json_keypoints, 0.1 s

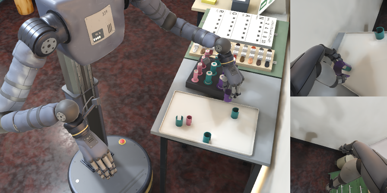R 405 -304 282, 0 0 -100, 100 0 0, 96, tips 15 -12 123, 21 106 124, 4 106 125, -13 107 122, -28 104 102. L 499 387 143, 1 0 -100, -95 32 0, 35, tips 15 -21 124, 24 -70 126, 6 -71 125, -10 -41 57, -22 -41 52. Base. Camera 946 -647 1234, -48 50 -72, 74 67 -3
{"right": {"points": [405.0, -304.5, 402.4, 346.8, -304.4, 282.5, 462.8, -304.4, 282.3], "thumb": [14.9, -12.0, 123.1], "index": [21.1, 105.6, 124.2], "middle": [3.9, 106.3, 125.3], "ring": [-12.5, 106.7, 121.6], "little": [-28.2, 104.3, 102.2]}, "left": {"points": [497.8, 386.2, 263.3, 472.5, 395.6, 143.2, 524.5, 377.9, 143.5], "thumb": [14.6, -20.6, 124.3], "index": [24.4, -70.3, 125.6], "middle": [6.2, -70.8, 125.2], "ring": [-10.1, -41.3, 56.9], "little": [-21.5, -40.9, 51.8]}, "base": [0.0, 0.0, 0.000]}

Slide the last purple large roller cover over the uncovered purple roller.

{"right": {"points": [404.8, -304.5, 402.7, 346.8, -304.5, 282.8, 462.8, -304.5, 282.7]}, "left": {"points": [464.3, 425.8, 278.2, 444.5, 432.1, 158.3, 483.4, 421.1, 158.1], "thumb": [18.0, -51.8, 115.1], "index": [22.0, -54.1, 121.4], "middle": [5.9, -55.4, 119.9], "ring": [-10.5, -41.6, 56.7], "little": [-21.5, -41.9, 50.8]}}
